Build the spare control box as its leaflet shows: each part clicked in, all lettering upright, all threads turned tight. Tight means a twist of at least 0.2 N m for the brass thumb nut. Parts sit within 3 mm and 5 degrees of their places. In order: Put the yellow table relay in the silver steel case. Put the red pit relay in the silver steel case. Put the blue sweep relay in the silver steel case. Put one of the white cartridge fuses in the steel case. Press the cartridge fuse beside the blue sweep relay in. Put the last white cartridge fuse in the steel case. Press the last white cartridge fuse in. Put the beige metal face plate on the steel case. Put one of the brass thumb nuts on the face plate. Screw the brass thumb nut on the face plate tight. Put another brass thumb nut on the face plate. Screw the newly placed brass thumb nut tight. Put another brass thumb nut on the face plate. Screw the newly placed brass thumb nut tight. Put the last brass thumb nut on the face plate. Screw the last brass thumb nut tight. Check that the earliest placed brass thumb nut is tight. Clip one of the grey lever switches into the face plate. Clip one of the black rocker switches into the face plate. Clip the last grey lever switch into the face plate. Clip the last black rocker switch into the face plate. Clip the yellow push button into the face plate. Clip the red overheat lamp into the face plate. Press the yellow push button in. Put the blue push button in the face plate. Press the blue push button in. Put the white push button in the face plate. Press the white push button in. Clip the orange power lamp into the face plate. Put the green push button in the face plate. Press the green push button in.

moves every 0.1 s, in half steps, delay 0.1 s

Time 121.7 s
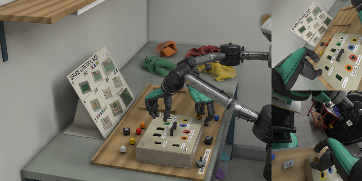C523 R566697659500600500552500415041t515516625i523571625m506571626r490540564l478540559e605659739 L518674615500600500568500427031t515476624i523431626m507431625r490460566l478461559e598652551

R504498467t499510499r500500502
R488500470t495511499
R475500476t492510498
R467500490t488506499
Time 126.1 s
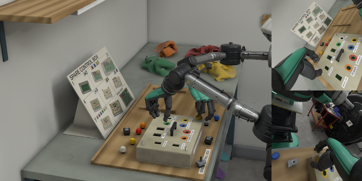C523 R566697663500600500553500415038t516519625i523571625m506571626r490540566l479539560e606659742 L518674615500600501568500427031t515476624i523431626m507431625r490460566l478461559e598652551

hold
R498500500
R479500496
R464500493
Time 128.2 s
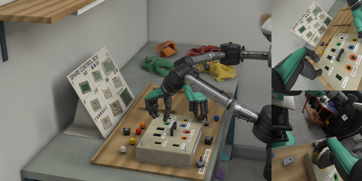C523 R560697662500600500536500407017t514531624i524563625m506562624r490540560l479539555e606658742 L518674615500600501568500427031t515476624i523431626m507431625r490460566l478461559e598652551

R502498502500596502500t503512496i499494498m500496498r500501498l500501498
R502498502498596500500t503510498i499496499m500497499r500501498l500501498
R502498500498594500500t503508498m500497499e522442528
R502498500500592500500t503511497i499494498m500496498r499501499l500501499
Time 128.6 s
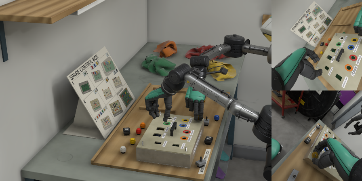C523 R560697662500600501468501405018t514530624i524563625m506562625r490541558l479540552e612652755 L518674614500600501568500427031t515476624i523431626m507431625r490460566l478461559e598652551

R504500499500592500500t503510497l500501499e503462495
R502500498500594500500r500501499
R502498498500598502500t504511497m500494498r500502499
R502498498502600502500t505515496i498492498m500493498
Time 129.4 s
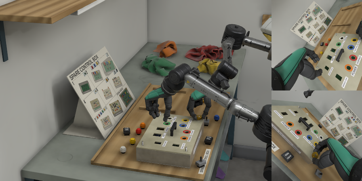C523 R561697662500600499402500517017t514531624i524563625m506562625r490543556l478541551e608638740 L518674615500600500568500427031t515476624i523431626m507431625r490460566l478461559e598652551

R500496498502600502500
R500496498502598502500t505515496
R499496496502590500500t505513497i498493498
R498496498502576500500t506511497i498494498m500495498e498512437
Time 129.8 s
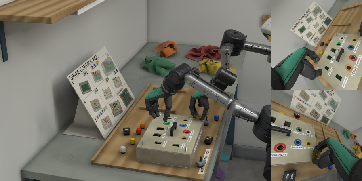C523 R561697662499600499438500579017t514531624i524563625m506563625r490543556l478541551e603641722 L518674615500600500568500427031t515476624i523431626m507431625r490460566l478461559e598652551

R500496498502548500500t507509497i499495498m500496498
R500496498502520500500t507508498i499496499
hold
Rt508511497i499494498m500493497
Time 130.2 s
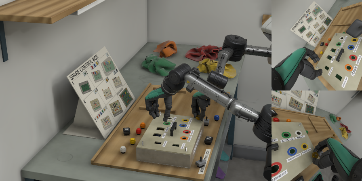C523 R561697661499600500471500596018t512531624i524564625m506564625r490543556l478541551e603643714 L518674615500600501568500427031t515476624i523431626m507431625r490460566l478461559e598652551

Rt507511497i499494498
Rt503505499i500498499m500497499
Rt500499500i500501500m500501500
Ri500502500
Rt501498500i500502500m500502500
Rt501498500i500503500m500502500
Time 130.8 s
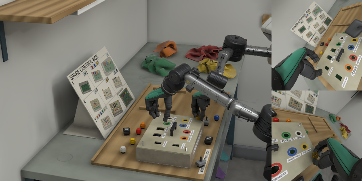C523 R560697661499600500471500596021t512529624i524565625m506565625r490543556l478541551e602643713 L518674615500600501568500427031t515476624i523431626m507431625r490460566l478461559e598652551

Rt500495500i500504500m500504500
Rt501493500i500506500m500506500r500499502l501498503
Rt502494500i500505500r500498506l500498505
Rr500499504l500499504
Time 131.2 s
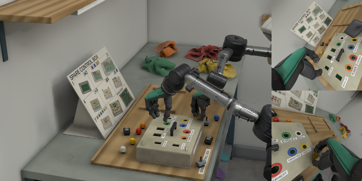C523 R560697661500600500471500596031t513524624i524569625m506570625r490543556l478541552e602643713 L518674614500600501568500427031t515476624i523431626m507431625r490460566l478461559e598652551

Rr500497504l500500502
Rr500498504l501500502
hold
R502498502500482500500l500500502
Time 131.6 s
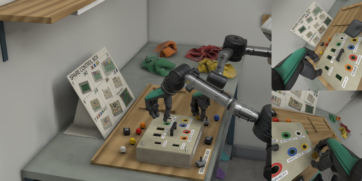C523 R560697661500600500471500596037t514521624i524572625m506572625r490539563l478540556e602643713 L518674614500600501568500427031t515476624i523431626m507431625r490460566l478461559e598652551

R502498502500458500500r500501502l500500502
R500498502500434498500e504478550
R500498502500418498500
R500498502500410500500l500500501e513478577
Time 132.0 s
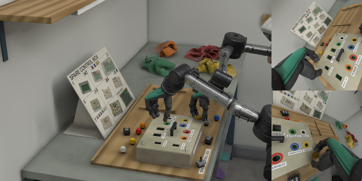C523 R561697661500600500445500583037t514521624i524572625m506573625r490540565l478539559e603641719 L518674614500600501568500427031t515476624i523431626m507431625r490460566l478461559e598652551

R500498500500408500500
R502500502500408500500
R502502502500408498500
R500500502498406498500e527510582
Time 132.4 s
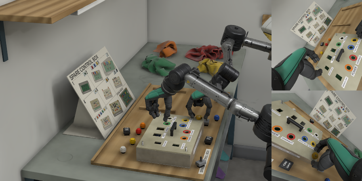C523 R561697662500600501404499530037t514521624i524572625m506573625r490540566l478539559e606638736 L518674614500600501568500427031t515476624i523431626m507431625r490460566l478461559e599652551

R500500502498406498500
R500500502498408498500
R498498500498410500500
R498500500498418500500
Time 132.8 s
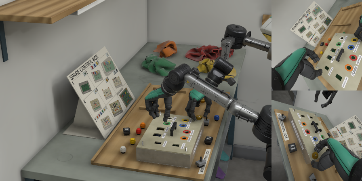C523 R561697662500600501408500461037t514521624i524572625m506573625r490540566l478539560e612642752 L518674615500600501568500427031t515476624i523431626m507431625r490460566l478461559e598652551

R498500500498430498500
R498500500500456498500e501516506
R498500500500482500500
hold
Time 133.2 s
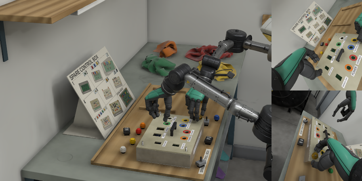C523 R561697662500600500438500421037t514521624i524572625m506573625r490540566l478539560e614648756 L518674615500600501568500427031t515476624i523431626m507431625r490460566l478461559e598652551

hold
hold
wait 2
R502500502
hold
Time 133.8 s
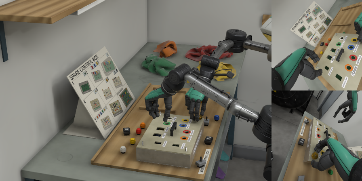C523 R560697662500600500440500420037t514521624i524572625m506573625r490540566l478539560e614648756 L518674615500600501568500427031t515476624i523431626m507431625r490460566l478461559e598652551

hold
R500500500
hold
Rt501504500i500496500m500495500
R500502500t501509500i500491500m500490500
Rt500511500i500489500m500489500
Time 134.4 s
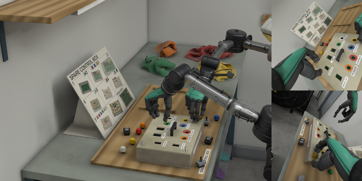C523 R561697662500600500440500420032t515523624i524570625m506570625r490540566l478539560e614648757 L518674615500600501568500427031t515476624i523431626m507431625r490460566l478461559e598652551

Rt500509500i500495500m500494500
Rt500498500i500496500m500499499
Rt501509497i499496498m500494497r500500499l501500499
R502500500500510500500t502522492i498490496m499488494r500500497l501500497
R502500500500532500500t504533486i498485494m499483492
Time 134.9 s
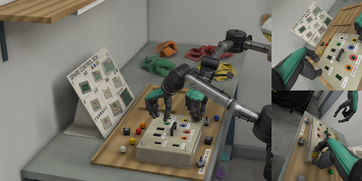C523 R560697662500600500440500420020t515528624i524563625m506564625r490540566l478539559e614648756 L518674614500600501568500427031t515476624i523431626m507431625r490460566l478461559e598652551

R500498500500556500500m499483492r500500497l501500497
R500498500500578500500i498485495m499482492r500500497
R502498500500592500500i497486495l500500498e483464456
R500498500500596502500t509530487r500500497l500500498
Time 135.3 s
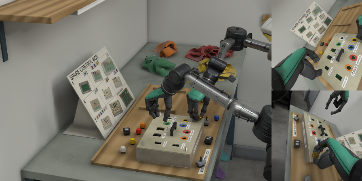C523 R561698662500600500414500449015t511532623i525560624m506563625r490540562l479539556e613644754 L518674615500600501568500427031t515476624i523431626m507431625r490460566l478461559e598652551

R498498500500594502500t511528488l500500498e476470431
R498496500500584500500t512527489i496489495m500483492r500501497l500501498
R500496502500564500500t514526490i496490496m500484493l500501498
R501498504500534500500t516524491i497492497
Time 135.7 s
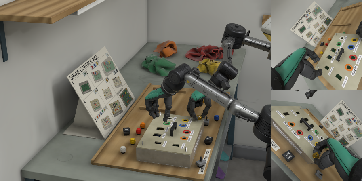C523 R561698661500600500401500513014t507532623i525559624m506563625r490540559l479540553e608638741 L518674614500600501568500427031t515476624i523431626m507431625r490460566l478461559e598652551

Rt517523492m498485494r499501499l500501499
Rt517522492m498486494l500501499
Rt517522492m498487494r500501499
R502498498t517521493m499488495r500501499
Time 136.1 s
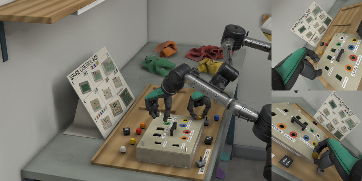C523 R561698662499600500404500527015t508532623i524561625m506562625r490541557l478541552e607638738 L518674615500600500568500427031t515476624i523431626m507431625r490460566l478461559e598652551

hold
R502498498500510500500t517521492r500501499
R501498496500522500500
R501498494500528500500
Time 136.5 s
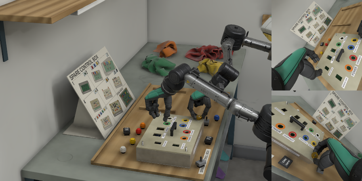C523 R561698662500600500405500532014t510532623i525562625m506560625r490542556l478542551e607638737 L518674615500600500568500427031t515476624i523431626m507431625r490460566l478461559e598652551

R501498494500530500500t517522492i497488496m500492496
R501498494500522500500
hold
Rt517520492i496487495
